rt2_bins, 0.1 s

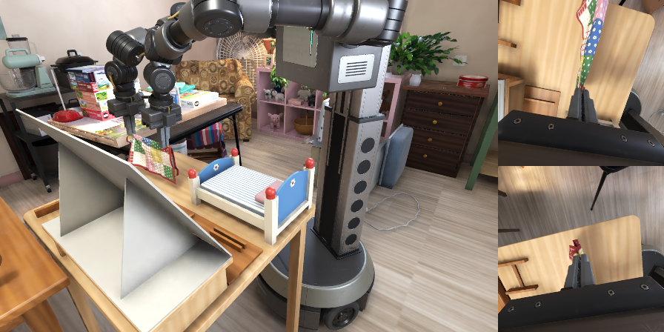R 692 -177 163, 7 -11 -99, -86 -51 -1, 2. L 592 -11 163, 9 -15 -99, -86 -51 0, 2. Base. Camera 610 848 491, -29 -84 -46, -94 34 -3

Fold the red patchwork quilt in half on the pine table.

0 128 128 128 128 128 128 245 128 128 128 128 128 128 243 128 128 128
